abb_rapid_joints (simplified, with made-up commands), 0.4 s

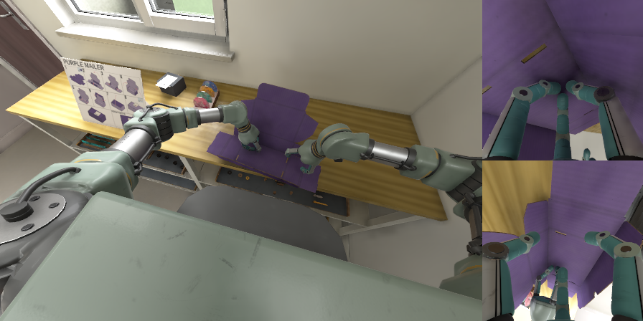R joints 70 39 -93 117 75 -84 -43, 484 -125 99, 34 16 -93, -84 50 -22, 74, tips 0 -46 147, 39 22 147, -38 22 147. L joints 62 26 -84 78 97 -69 -123, 544 65 18, 7 -37 -93, 98 -15 13, 11, tips 0 15 147, 10 -6 144, -12 -7 147. Torso joints 420. Base. Head 15 59. Camera 88 16 660, 49 13 -86, 26 -97 0
T_ROB_R: MoveAbsJ [70.4,39.4,-93.0,116.7,75.3,-84.2,-43.5], v10, fine, tool0;
T_ROB_R: g_MoveTo 73.8;
T_ROB_R: Set_thumb [0.0,-45.5,146.9];
T_ROB_R: Set_index [38.8,22.2,146.7];
T_ROB_R: Set_middle [-38.5,22.3,146.8];
T_ROB_L: MoveAbsJ [61.7,26.2,-84.2,77.8,96.9,-68.8,-123.0], v10, fine, tool0;
T_ROB_L: g_MoveTo 11.1;
T_ROB_L: Set_thumb [0.0,14.7,146.8];
T_ROB_L: Set_index [10.2,-5.9,144.1];
T_ROB_L: Set_middle [-12.5,-6.7,146.7];
Set_torso [420.5];
Set_base [0.0,0.0,0.0];
Set_head [15.0,59.1];

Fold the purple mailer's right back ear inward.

T_ROB_R: MoveAbsJ [71.6,42.4,-94.1,111.3,77.1,-78.4,-72.5], v100, fine, tool0;
T_ROB_R: g_MoveTo 74.1;
T_ROB_R: Set_thumb [0.0,-45.7,146.8];
T_ROB_R: Set_index [38.3,22.1,146.7];
T_ROB_R: Set_middle [-38.8,22.6,146.8];
T_ROB_L: MoveAbsJ [60.5,25.8,-84.3,76.2,96.5,-68.2,-124.4], v30, fine, tool0;
T_ROB_L: g_MoveTo 37.3;
T_ROB_L: Set_thumb [0.0,14.9,146.9];
T_ROB_L: Set_index [46.2,-20.9,153.1];
T_ROB_L: Set_middle [-12.8,-6.8,146.8];
Set_base [0.1,-0.1,0.0];
Set_head [14.9,59.1];
